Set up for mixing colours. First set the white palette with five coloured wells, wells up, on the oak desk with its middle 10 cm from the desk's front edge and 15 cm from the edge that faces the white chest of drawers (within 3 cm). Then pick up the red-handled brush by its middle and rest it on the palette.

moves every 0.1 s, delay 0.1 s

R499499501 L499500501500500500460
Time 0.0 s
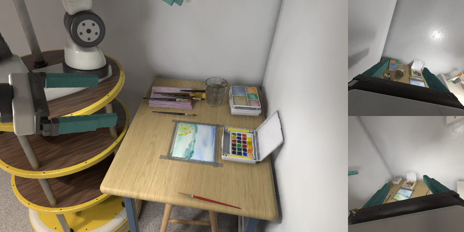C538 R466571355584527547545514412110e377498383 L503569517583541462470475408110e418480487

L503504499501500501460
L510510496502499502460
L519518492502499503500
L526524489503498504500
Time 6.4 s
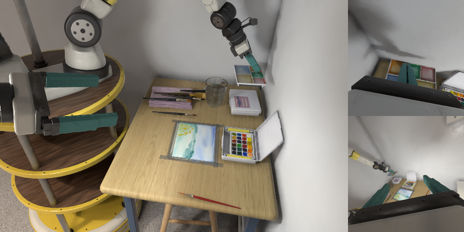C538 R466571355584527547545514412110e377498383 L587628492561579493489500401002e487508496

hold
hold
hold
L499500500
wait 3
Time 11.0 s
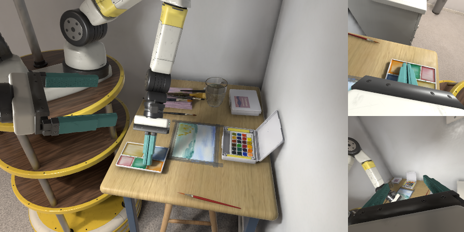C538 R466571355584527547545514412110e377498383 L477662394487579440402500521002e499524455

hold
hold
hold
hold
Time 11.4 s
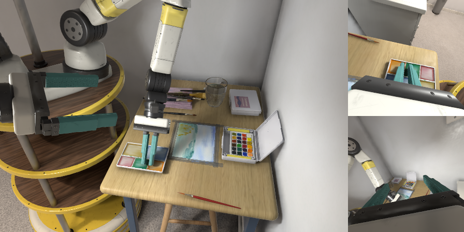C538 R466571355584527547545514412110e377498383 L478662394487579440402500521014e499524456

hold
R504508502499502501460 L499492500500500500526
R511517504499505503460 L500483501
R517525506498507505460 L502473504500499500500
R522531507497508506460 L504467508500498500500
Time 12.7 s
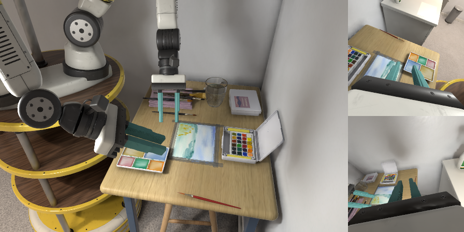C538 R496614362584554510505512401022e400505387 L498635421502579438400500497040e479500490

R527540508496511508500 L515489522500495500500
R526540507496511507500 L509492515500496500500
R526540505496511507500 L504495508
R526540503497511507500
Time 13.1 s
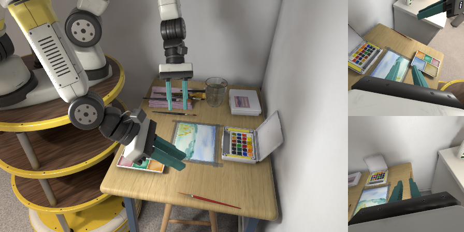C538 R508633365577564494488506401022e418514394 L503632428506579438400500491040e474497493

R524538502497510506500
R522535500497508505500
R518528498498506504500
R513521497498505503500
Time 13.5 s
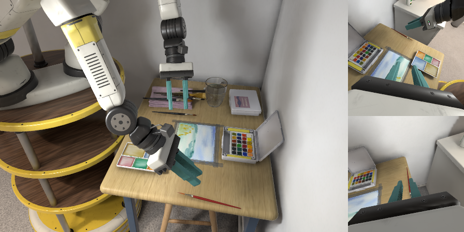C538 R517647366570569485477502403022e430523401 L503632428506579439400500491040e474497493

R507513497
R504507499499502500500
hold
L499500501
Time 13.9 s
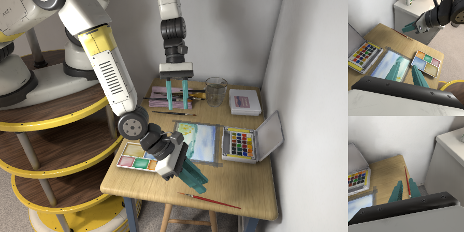C538 R521653365568571480472500404022e436530405 L503632428506579439400500491040e474497492

R498499500500500500500
hold
R499500500
R502504499
R506510497
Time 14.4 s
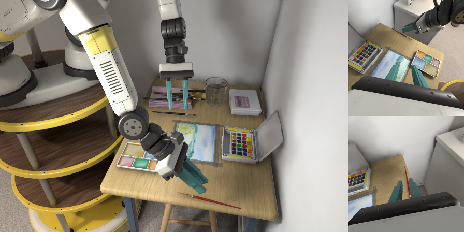C538 R521653364568571481472500404022e437531405 L503632428506579439400500491040e474497493

R508516496500501500500 L499499500
R508520497
R507518498
R504514498
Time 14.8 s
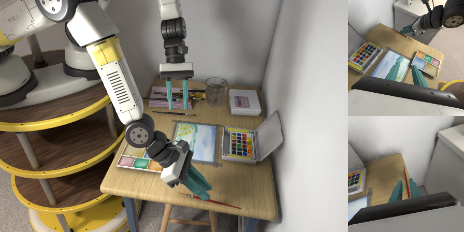C538 R525661363567571480472500404022e441539404 L503632428506579439400500491040e474497493

R502508499
R500504500
hold
hold
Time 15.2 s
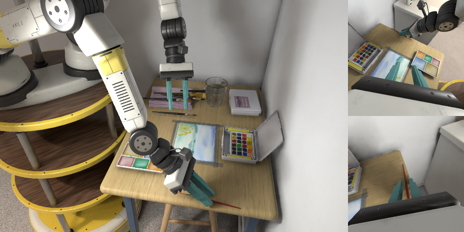C538 R526665362568571480472500404022e442542404 L503632428506579439400500491040e474497493

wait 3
R498498501
hold
hold
R499499500
hold
R499499500500500500478
hold
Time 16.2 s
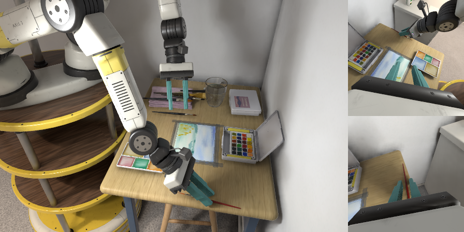C538 R526665362568571480472500404022e442541404 L503632428506579439400500491040e474497493

hold
hold
hold
hold
R499496501
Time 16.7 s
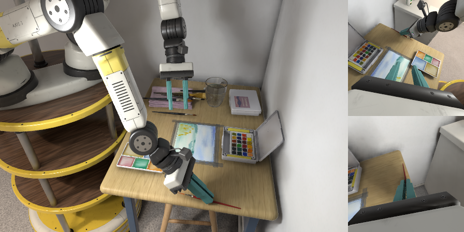C538 R526665362568571480472500404005e442541404 L503632428506579439400500491040e474497493

R499490501
R499482500
R498476500
R498475500
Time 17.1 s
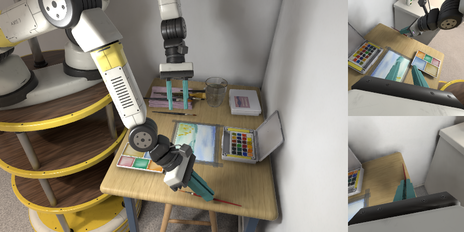C538 R526659362568571480472500404005e439536404 L503632428506579439400500491040e474497493

R499480500
R499488501
R499495501
hold
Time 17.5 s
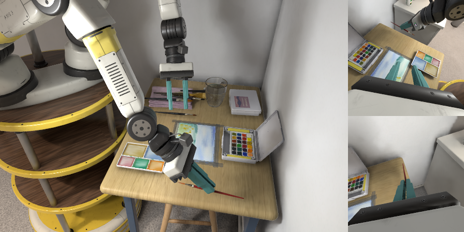C538 R525652363567571480472500404005e437531404 L503632428506579439400500491040e474497493

hold
R489499506
R477499514500499499500
R469499520
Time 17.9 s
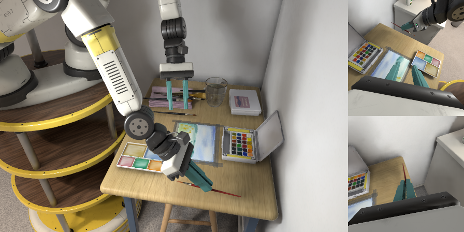C538 R521652366568571480472500404005e437529407 L503632428506579439400500491040e474497493

R464500523500498500500
R459500525
R457500527500498500500
R457499528500497500500
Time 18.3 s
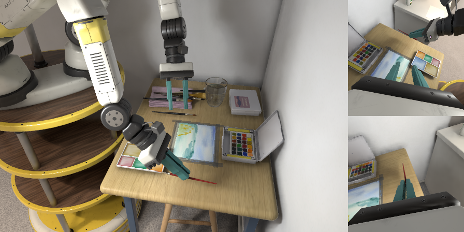C538 R504652377569570482475500403005e435523415 L503632428506579439400500491040e474497493

R456500528
R456500528500498500500
R457501527500497500500
R461505525
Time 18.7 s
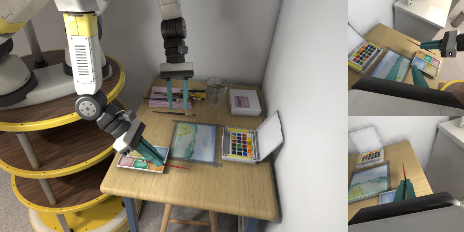C538 R487652388569570484478500402005e434520420 L503632428506579439400500491040e474497493

R468509521500498500500
R479515514
R488517507e514520505
R494513503e511516507
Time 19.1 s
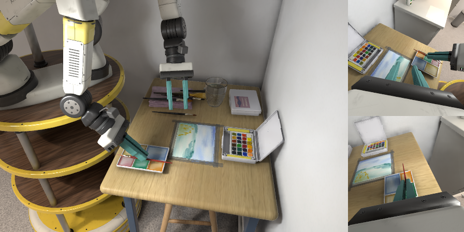C538 R475658396570570486480500402005e438525424 L503632428506579439400500491040e474497493

R498507501e507510505
R499503500e503504503
Re501501501
hold
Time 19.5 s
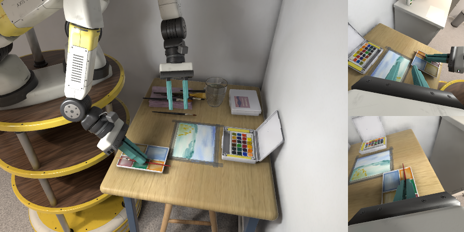C538 R475660397569571486480500402005e440528425 L503632428506579439400500491040e474497492

hold
R499499501500500500513
hold
hold
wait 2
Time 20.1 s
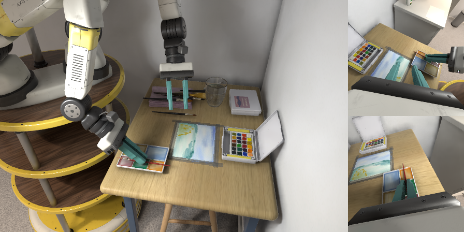C538 R475660397569571486480500402018e440528426 L503632428506579439400500491040e474497493

hold
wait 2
R499493500500500500540
R499486500500500500540
R498479500500500500540
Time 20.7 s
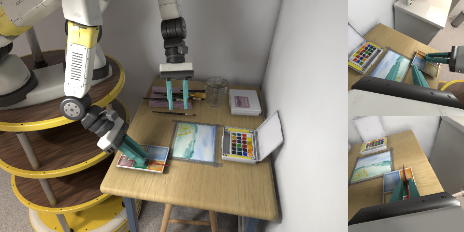C538 R475658397569571486480500402018e439526426 L503632428506579439400500491040e474497493

R497473500500500500540
R495467501500500500540
R493464501
R493466501
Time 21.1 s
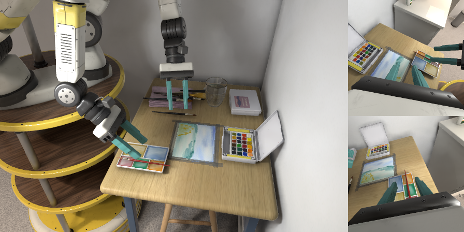C538 R474646397569571486480500402058e431514427 L503632428506579439400500491040e474497493

R494470501
R495477501
R496484501
R497492501
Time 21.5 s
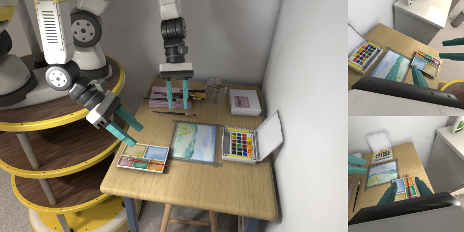C538 R471633397569571486480500402058e416500427 L503632428506579439400500491040e474497492

hold
R499499500
hold
hold
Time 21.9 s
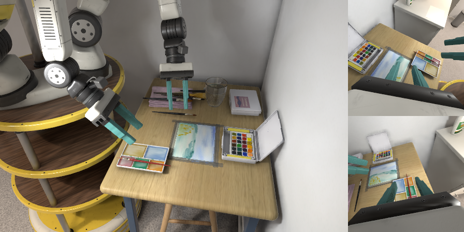C538 R471633398569571486480500402060e415500428 L503632428506579439400500491040e474497492

hold
hold
hold
hold
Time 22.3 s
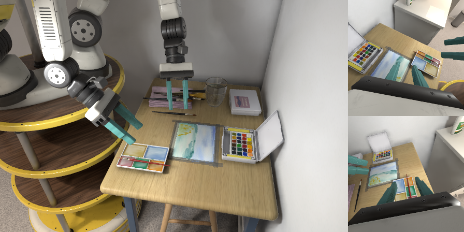C538 R471633397569571486480500402060e415500428 L503632428506579439400500491040e474497493

done
